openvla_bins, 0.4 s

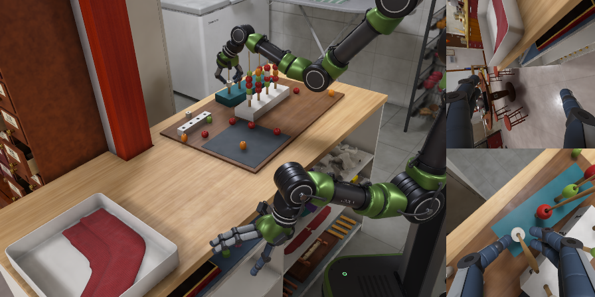R 28 -294 1763, 9 58 81, 97 -23 5, 28, tips 0 -22 145, 12 22 146, -12 22 146. L 33 259 970, -74 64 20, 63 55 55, 126, tips 0 75 145, 12 -74 147, -12 -74 147. Base. Camera 861, -6 -83 -56

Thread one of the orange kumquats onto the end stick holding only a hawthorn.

161 88 80 125 130 132 82 128 128 129 128 128 129 128 127 128 128 128 128 128 128 128 255 128 128 128 128 128 128 128 128 128 128 128 128
